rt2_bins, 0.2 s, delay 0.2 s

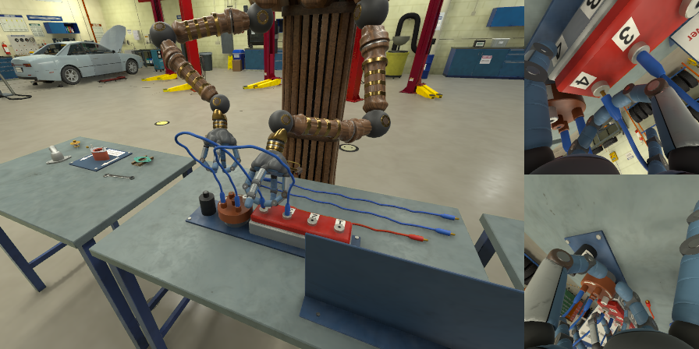R 603 -213 106, 48 20 -86, -43 90 -3, 26, tips 0 -23 163, 143 0 160, 0 23 163, -145 0 159. L 760 37 120, 64 1 -77, 0 100 1, 10, tips 0 14 162, 116 0 176, -1 -15 161, -115 1 177. Base. Camera 1316 283 592, -79 -34 -51, -39 92 -2

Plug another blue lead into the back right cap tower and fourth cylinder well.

0 128 128 128 128 128 128 221 128 128 128 128 128 128 128 128 128 128 128 128 127 128 128 128 128 128 255 128 128 128 128 128 128 128 128 128 128 128 128 128 128 128
